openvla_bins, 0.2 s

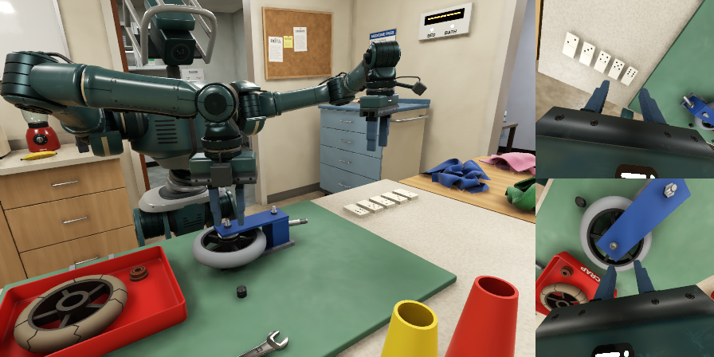R -71 73 547, 4 95 32, 100 -4 -3, 32. L 279 -88 751, 5 95 31, -70 25 -66, 53. Base. Camera 360, -5 -95 -31

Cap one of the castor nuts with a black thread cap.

134 141 114 125 55 104 73 128 128 128 128 128 128 122 128 128 128
